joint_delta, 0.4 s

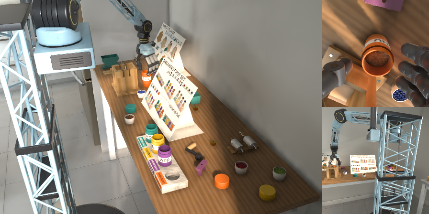R joints -74 80 -30 72 48 41 81, 492 654 116, 0 0 -100, 60 -80 0, 72, tips 0 -48 176, 30 46 178, 0 47 178, -30 46 178. Torso joints 875. Base. Camera 157 -1294 969, 18 85 -50, 97 -23 -3

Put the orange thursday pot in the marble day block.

R503510504492501496501501t500500500m500500500r500500500 B500500500
